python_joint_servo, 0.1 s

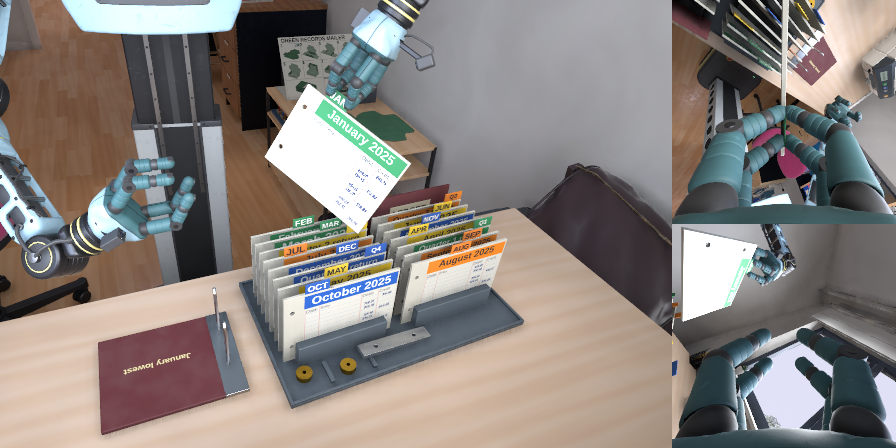R joints 42 17 -78 47 16 80 49, 492 21 1067, 8 84 54, 9 -55 83, 26, tips 19 -21 131, 19 21 131, -19 21 131, -19 -21 131. L joints 66 88 -62 115 -62 79 -15, 397 284 1146, 1 -51 -86, 75 -56 34, 0, tips 19 7 129, 19 -5 128, -19 -5 129, -19 6 129. Torso joints 831. Base. Camera 1111 73 1438, -77 23 -59, 25 97 6
right.servo_j([0.739, 0.294, -1.366, 0.823, 0.279, 1.398, 0.848])
right.gripper.move(0.026)
right.move_thumb(0.019, -0.021, 0.131)
right.move_index(0.019, 0.021, 0.131)
right.move_middle(-0.019, 0.021, 0.131)
right.move_ring(-0.019, -0.021, 0.131)
left.servo_j([1.148, 1.527, -1.083, 2.008, -1.084, 1.382, -0.269])
left.gripper.move(0.000)
left.move_thumb(0.019, 0.007, 0.129)
left.move_index(0.019, -0.005, 0.128)
left.move_middle(-0.019, -0.005, 0.129)
left.move_ring(-0.019, 0.006, 0.129)
torso.move(0.831)
base.move(0.000, 0.000, 0.000)

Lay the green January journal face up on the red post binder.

right.servo_j([0.792, 0.170, -1.376, 0.610, 0.265, 1.557, 0.924])
left.servo_j([1.129, 1.434, -1.061, 1.964, -0.871, 1.253, -0.738])
left.move_thumb(0.019, -0.012, 0.118)
left.move_index(0.019, 0.024, 0.107)
left.move_middle(-0.019, 0.024, 0.107)
left.move_ring(-0.019, -0.024, 0.106)
